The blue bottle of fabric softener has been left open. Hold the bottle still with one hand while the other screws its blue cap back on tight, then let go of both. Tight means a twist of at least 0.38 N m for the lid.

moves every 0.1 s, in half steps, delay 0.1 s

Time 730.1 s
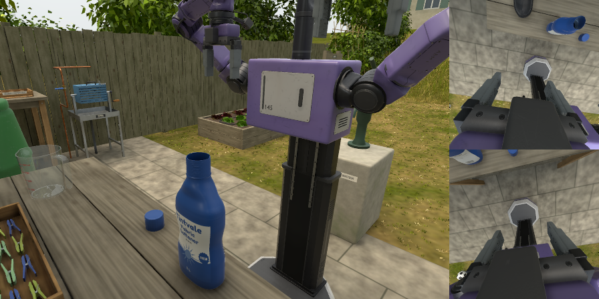C520 R499517447500600500430500572094e466474523 L549495359500600500430500572094e619476388

hold
R492502500497500503500 L491504505500502500500
R476506498494500506500 L478510515500504500500
R448516495488500511500 L456520529500506500500
R418524493483500517500 L430532545500510500479
R388534491475500524500 L407542559500514500500
R366538487471500531500 L388552571500518500500
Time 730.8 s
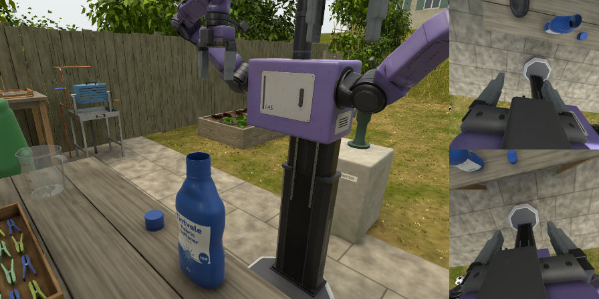C520 R491519446494600494430500572094e464476528 L542498364500600500433500574073e614477386

R353542486468500533500 L380556577500518500500
R348542486467500535500 L375558581500520500500
R348542486465500536500 L375558581501520501500
R348542486465500536500 L375558581501520501500
R346542487465500536500 L375558581501520501500
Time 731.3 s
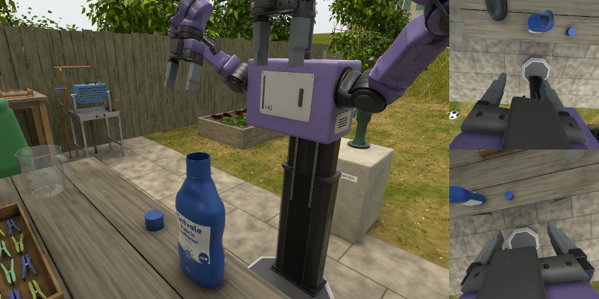C520 R463527443473593474430500572094e458485541 L520508378501600500443501582073e597479384

R346542487465500536500 L374558582501520501500e383540496
R345540486464500537500 L374560582500520503500e374558496
R346540487464500537500 L372562581500520503500e371566504
R348540486465500536500 L375566578500520503500e375562520
R350538489465500536500 L377570574501518501500
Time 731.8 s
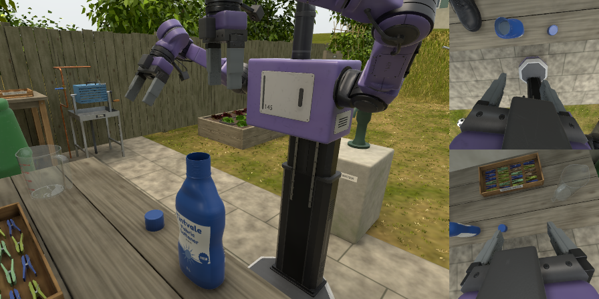C520 R433535441453576454430500572094e454498551 L496520394501600499454501589073e574487385

R360534490468500533500 L383580568501518501500
R376530492471500531500 L387592561501520501500
R403526494477500525500 L396606550500520503500
R431518494484500518500 L404620539499520501500
R455512496488500511500 L416630522499520501500
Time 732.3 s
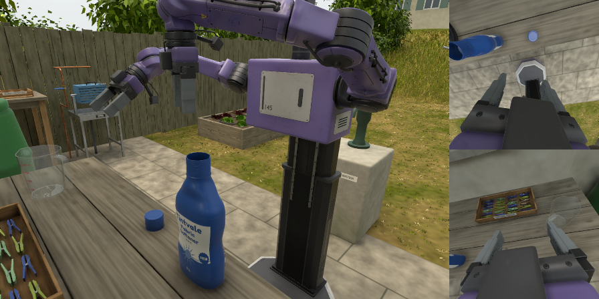C520 R409541439440555442430500572094e452507554 L474536406501600500466500594073e554498394

R475504497493500507500 L428640511499520501500
R486502500 L441646499500520503500
L452652491500520503500
L462652481499520501500
L468654475499520501500
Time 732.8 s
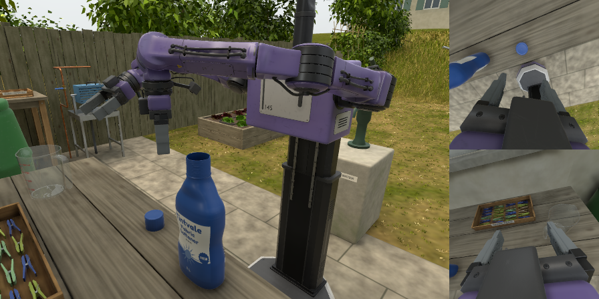C520 R404542439438550440430500572094e452509555 L461563408500600500478500598073e544513400

L472644474499518501500
R500500500 L476632475499516501500
L482606478499514501500
L488578484
L492550489499506501500
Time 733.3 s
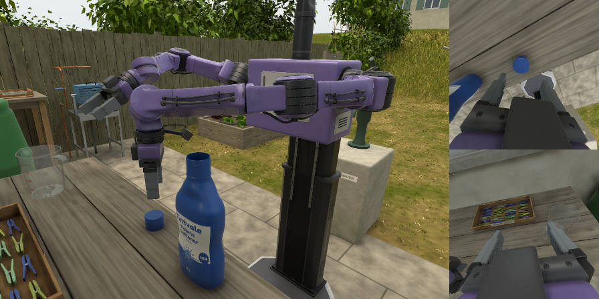C520 R404542439438550440430500572094e452509555 L456588404500600500489500599073e540527405

L495530491499504501500
L497516494
hold
hold
hold
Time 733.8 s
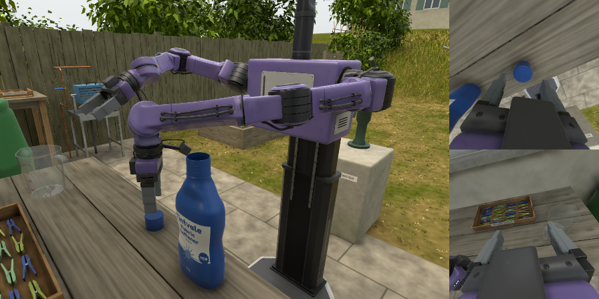C520 R404542439438550440430500572094e452509555 L455593403500600500492500600073e539529407

L500502500
L500510500
L501524499
L500544497
L499562496
L499570496
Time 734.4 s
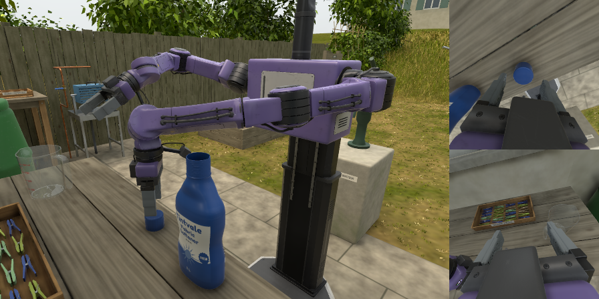C520 R404542439438550440430500572094e452509555 L455597403500600500492500600073e538532409

L499566496
L500552497
L500538500
L501522499500500500500
L500510500
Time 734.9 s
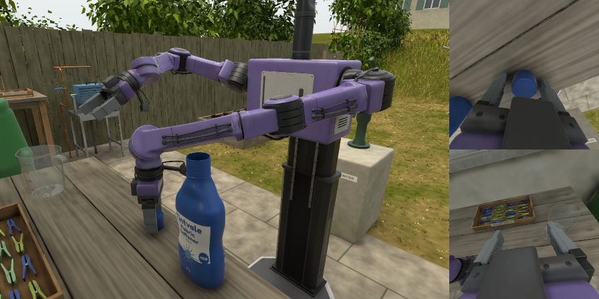C520 R404542439438550440430500572094e452509555 L455608402500600500492500600073e537537414

hold
L500500500500500500460
L500500500500500500460
L500500500500500500460
L500500500500500500460
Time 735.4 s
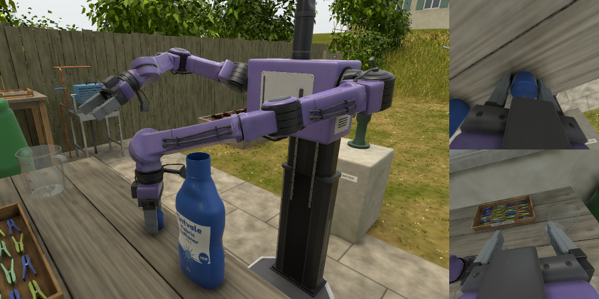C520 R404542439438550440430500572094e452509555 L455609402500600500492500600049e537538415

R503500497 L500498500500500500490
R512504489500496500500 L500484500500500500490
R526510475500490500500 L501466499500500500490
R548518451499480501500 L504436493
R569526431499468501500 L509408489
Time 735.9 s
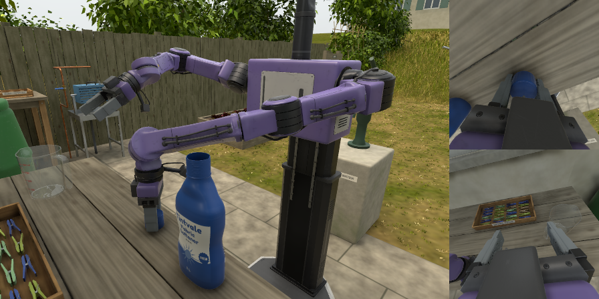C520 R406543437440550438428500570094e452508553 L455606402500600500492500600049e537535412

R588532413499458501500e485504459 L517384481
R600534404497452500500 L523368472
R604536403496448499500 L530360462
R602534404494446500500 L536358457
R598532409494444500500 L541360450
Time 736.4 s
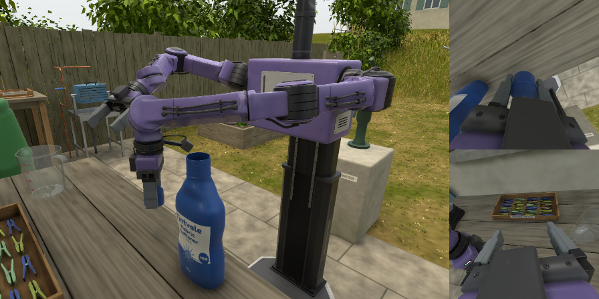C520 R423549420459549423412500548094e449508544 L458584397499600500492500600049e543522400

R597530413494444500500 L545362446
R592530417493444498500 L548366440
R591530421493444498500e500478425 L551368437
R589528425493446498500e515444406 L554372435
R583524428492446500500e538406381 L557374432
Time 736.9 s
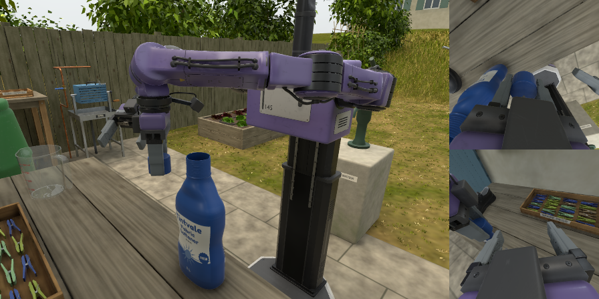C520 R441556404490546412401502513094e448505531 L467558387500600500492500600049e551508392

R576520432492448500500 L564378428
R572518436492448500500 L569386422
R571518441492448500500 L577408418
R573520443493446498500 L579436418
R573524446493444498500 L568476426
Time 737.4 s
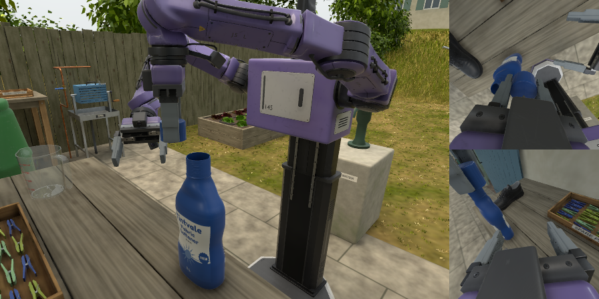C520 R455560390521541411402502478094e456493507 L479536372500600500492500600049e561497388

R572524448493444498500 L554508437
R570524449493446498500 L532526455
R567520452492448497500 L515530472
R562518457492452497500 L502524487
R553516466493458498500
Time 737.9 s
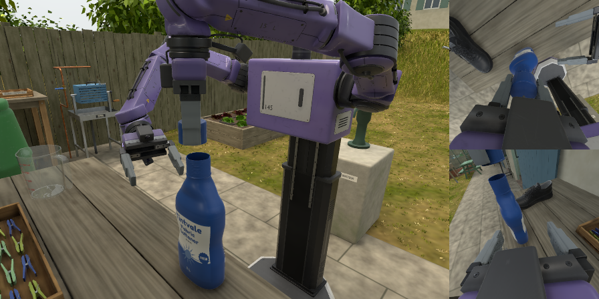C520 R468564380552537423417501445094e460502491 L487538362500600500492500600049e567498383

R540512475494468500500 L497508500
R529508484497476500500
R517504489497486500500
R510502493499492499500
hold
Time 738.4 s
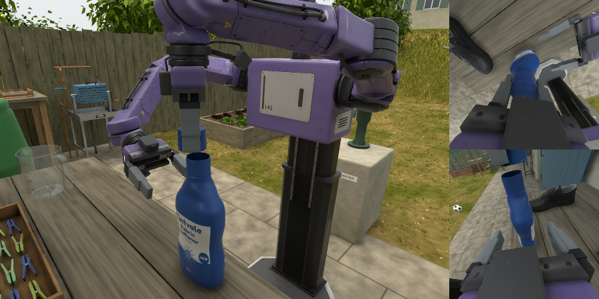C520 R475566376566534433429500430094e463510483 L487539361500600500492500600049e567499383

hold
hold
hold
R506502494
R512506489
R525512476
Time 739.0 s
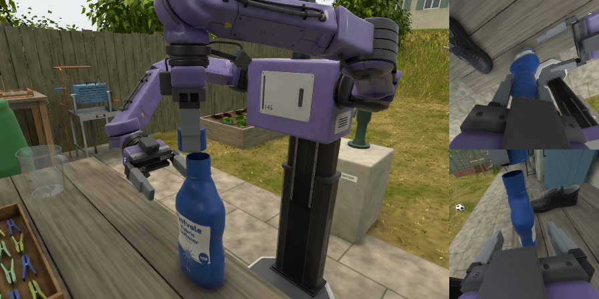C520 R476566375567534433429500429094e463511483 L487539361500600500492500600049e567499383

R536518468e525514468
R549524456
R556528449499500501500
R560528447
R556526449
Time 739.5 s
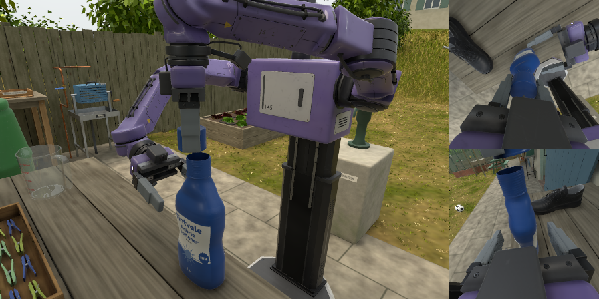C520 R483570368567534434429500429094e469515475 L487539361500600500492500600049e567499383

R548522457500500500500
R540520464
R530514474
R522510482
R512506489
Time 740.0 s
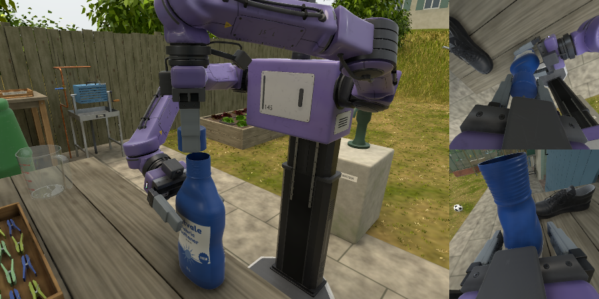C520 R492574360567534434430500429094e475521470 L487539361500600500492500600049e567499383

hold
hold
R500500500500500500462
hold
hold
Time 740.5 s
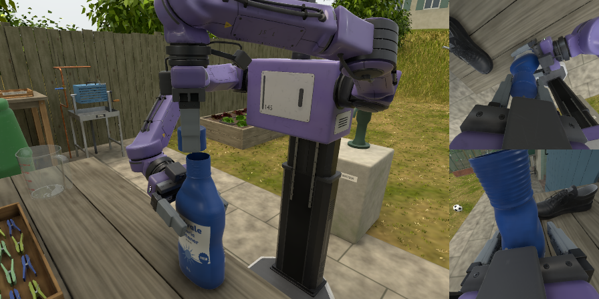C520 R493575359567534434430500429069e475522469 L487539361500600500492500600049e567499383

hold
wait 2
L501500501497500500500
L506504503493500498500
L507506504490500498500
L508508506487500498500
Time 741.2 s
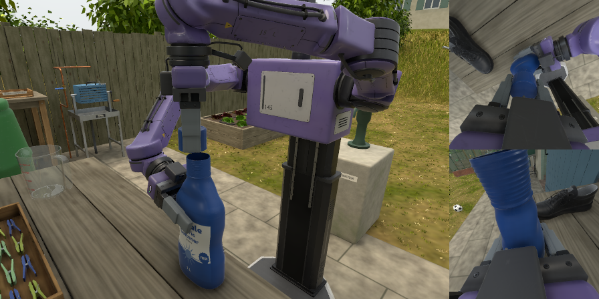C520 R493575359567534434430500429068e475522469 L488540362500600497492503600049e568499382

L508508506484500498500
L510510507484500498500
L508510506484500498500
L507510504486500500500
L506510503489500500500
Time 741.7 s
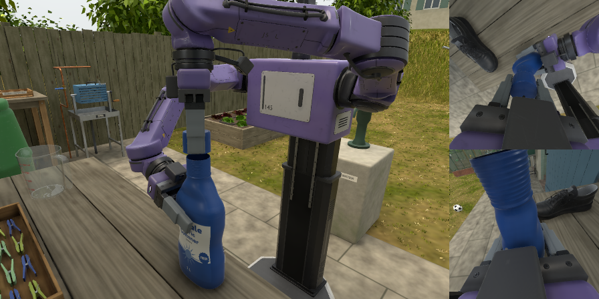C520 R493575359567534434430500429068e475522469 L489541363501599487492513599049e571498381

L504510501
L503508500
L501508496
L500508494501500499500
L500508494508500500500
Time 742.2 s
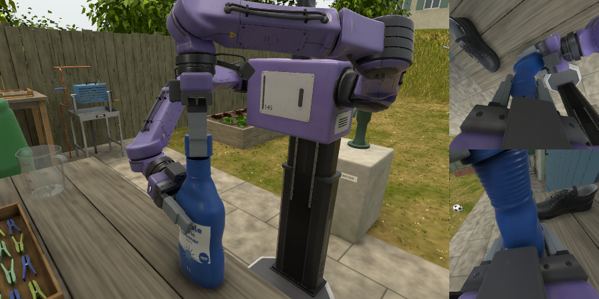C520 R493575359567534434430500429068e475522469 L490543362501599485492516598049e572498380

L500510497516500502500
L500512500521500502500
L501512501521500502500
L501514501518500502500
L501516501514500500500
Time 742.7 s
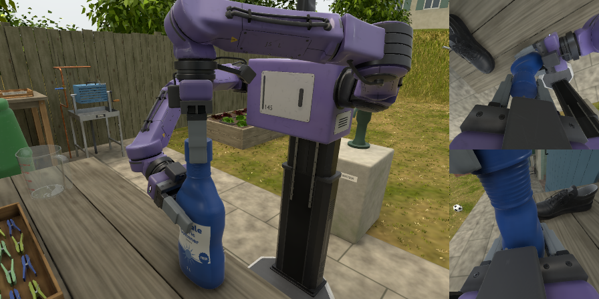C520 R493575359567534434430500429068e475522469 L490545362501600496492504600049e571501379

L500516500
L500516500
L500516500
L500516500
L500514500
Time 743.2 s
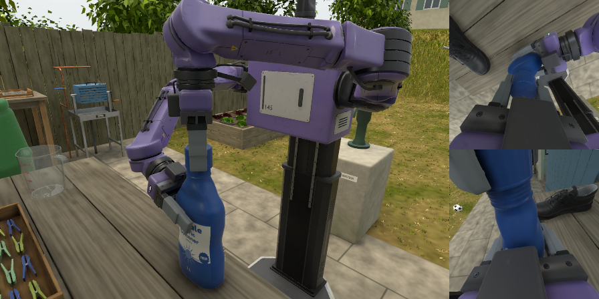C520 R493575359567534434430500429068e475522469 L490549362501600500492500600049e571503379

L501514501
L501512501
L501510501
L500506500
hold
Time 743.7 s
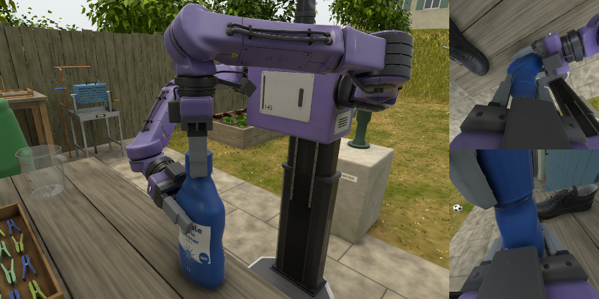C520 R493575359567534434430500429068e475522469 L490551362501600500492500600049e571504378

hold
L500502500501522501500
L500502500501550501500
L500504500501586501500
L500504500501616501500
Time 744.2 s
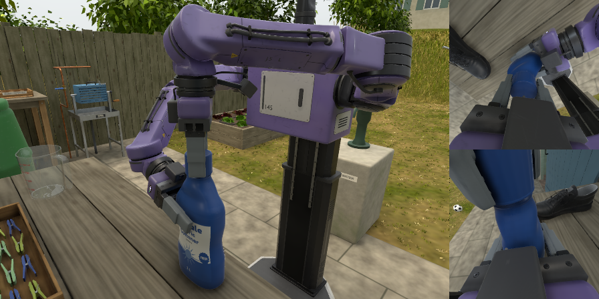C520 R493575359567534434430500429068e475522469 L490551362501600500511500599049e571504378

L500504500501634501500
L500504500501644501500
L500504500501646501500
L500504500500648500500
L501504501500648500500
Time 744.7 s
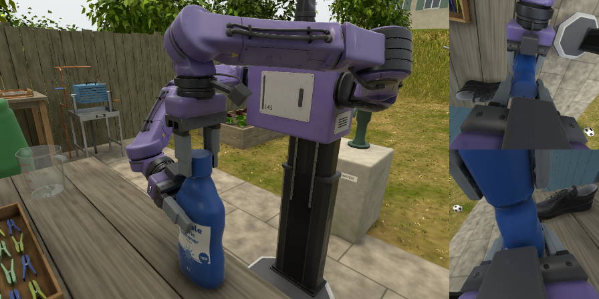C520 R493575359567534434429500429068e475522469 L490551362500600500585500553049e571502379

L501504501500648500500
L501504499501648499500
L501504499501648499500
L501504499501648499500
L503504500501648499500
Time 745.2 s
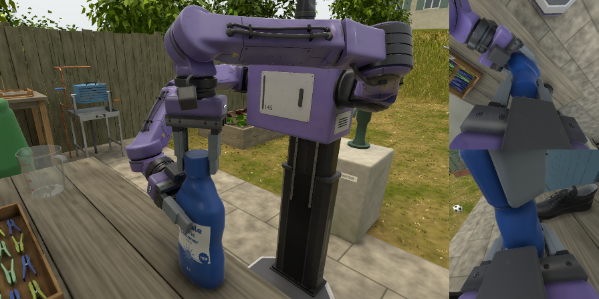C520 R493575359567534434429500429068e475522469 L489551362500600499592500460049e572501379

L501504501500648500500
L500504500501648499500
L500504500501648499500
L500504500500650500500
L500504500500650500500
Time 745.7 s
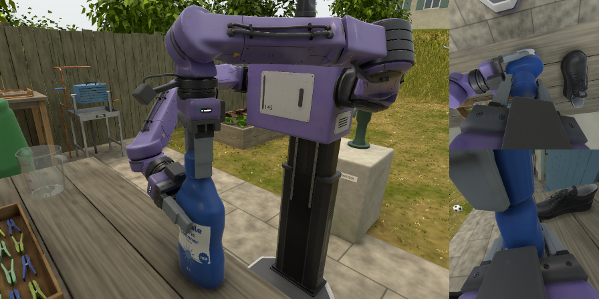C520 R493575359567534434429500429068e475522469 L490551362499600500519500402049e572499380

L500504500500650500500
L500504500500648500500
L500504500500646500500
L500504500499636499500
L501504501499622499500
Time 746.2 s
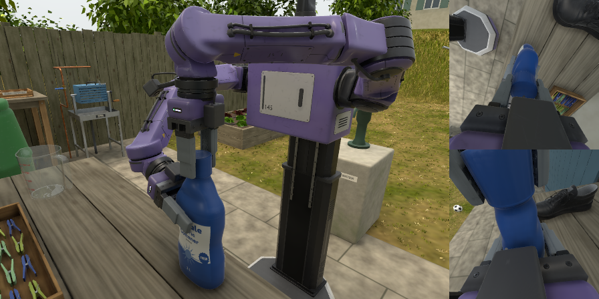C520 R493575359567534434429500429068e475522469 L490551362500600500431500428049e572499380

L501504501500602500500
L500504500500582500500
L500504500500562500500
L500504500499544499500
L500504500499530499500
